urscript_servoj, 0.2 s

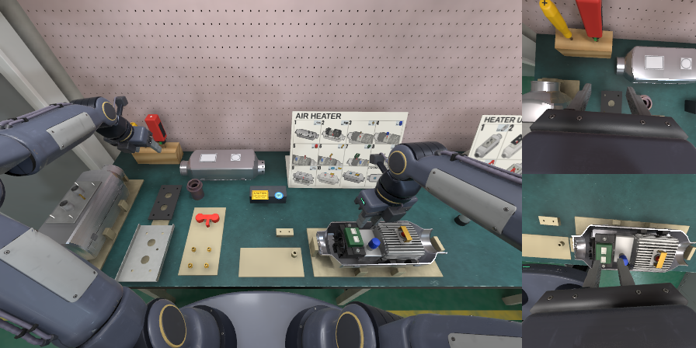R joints 12 -7 10 120 -21 67 -4, 311 -279 193, 0 0 -100, 16 -99 0, 30. L joints 27 21 16 82 -21 48 -10, 570 385 212, 45 -2 -89, -4 -100 1, 65. Torso joints 517. Base. Head 0 49. Camera 50 1 678, 66 0 -75, 0 -100 0
servoj([0.2064, -0.1145, 0.1701, 2.0879, -0.3603, 1.1731, -0.0615]) # right
rq_move(186) # right
servoj([0.4685, 0.3676, 0.2818, 1.4380, -0.3723, 0.8376, -0.1771]) # left
rq_move(104) # left
set_torso([0.517])
set_base([0.000, 0.000, 0.0000])
set_head([0.0011, 0.8509])

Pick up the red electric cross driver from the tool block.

servoj([0.2064, -0.1150, 0.1702, 2.0880, -0.3602, 1.1740, -0.0615]) # right
servoj([0.4566, 0.4957, 0.2788, 1.2617, -0.3750, 0.7557, -0.1898]) # left
set_head([0.0000, 0.8509])
